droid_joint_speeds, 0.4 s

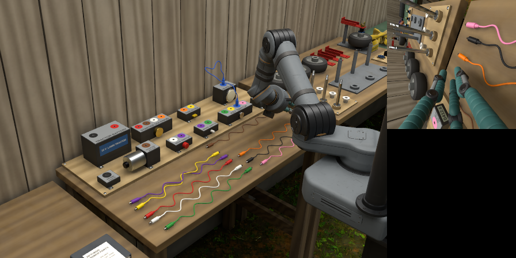R joints -28 55 52 111 -125 57 -4, 533 -329 51, 8 -83 -56, -88 21 -43, 21. Torso joints 722. Base. Camera -401 1159 937, 61 -61 -50, -70 -71 1

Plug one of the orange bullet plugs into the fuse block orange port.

[0.01, 0.03, 0.02, 0.02, 0.00, 0.03, 0.03, 0.84, 0.000, 0.000, 0.000, 0.000]
